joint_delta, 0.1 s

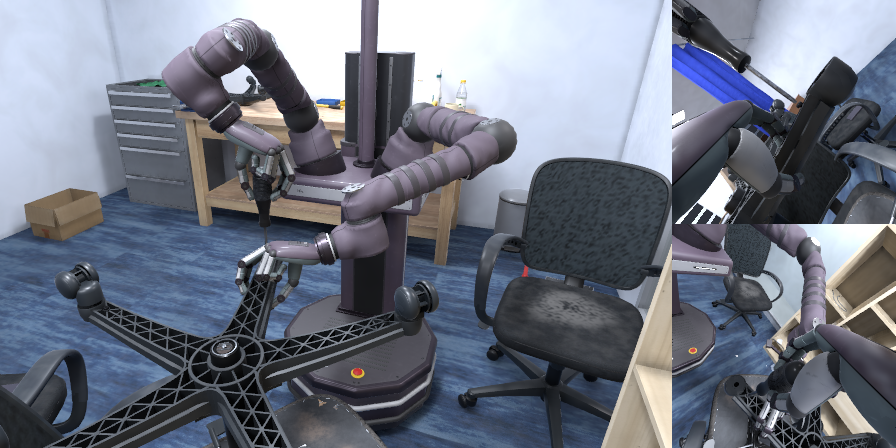R joints -18 52 1 49 17 89 -95, 645 -14 1069, 0 0 -100, -41 91 0, 28, tips 15 19 140, 23 61 140, 6 62 140, -9 37 57, -23 36 52. L joints 38 71 60 89 -4 13 -100, 723 2 884, 46 -44 -77, -19 80 -57, 44, tips 15 -9 140, 24 -66 141, 6 -70 141, -9 -36 58, -23 -36 52. Torso joints 541. Camera 1365 404 1370, -86 -32 -41, -34 94 0

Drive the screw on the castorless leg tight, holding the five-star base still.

R500499499504500497498485t501526493i498487495m500488495r500500500l500500500 L500499500500500500500485t500469493i498515495m500517493r500500500l500500500
